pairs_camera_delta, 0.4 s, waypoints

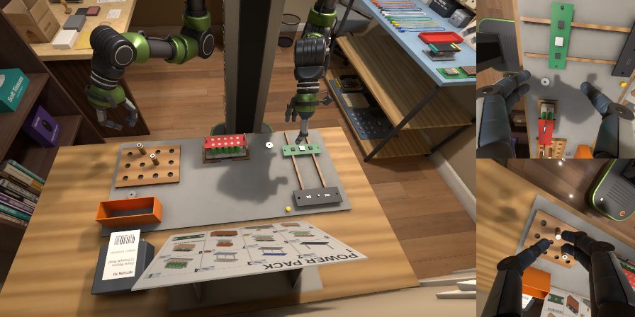R -365 -112 686, -3 54 84, 77 -53 37, 18, tips 0 -18 146, 12 17 146, -12 17 147. L 189 -100 720, -4 54 84, 12 84 -53, 79, tips 0 49 146, 12 -46 147, -12 -48 147. Base. Camera 688, 3 -55 -84

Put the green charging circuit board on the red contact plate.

R: grip=+1 thumb thumb_x=+0 thumb_y=+1 thumb_z=+0 index index_x=+0 index_y=-1 index_z=+0 middle middle_x=+0 middle_y=+0 middle_z=+1 | L: position x=+56 y=+35 z=+61 rotation rx=+0.2 ry=-0.1 rz=+0.1 grip=-24 thumb thumb_x=+0 thumb_y=-12 thumb_z=+0 index index_x=+0 index_y=+12 index_z=+0 middle middle_x=+0 middle_y=+12 middle_z=+0 | base forward=+0 left=+0 turn_left=+0.0
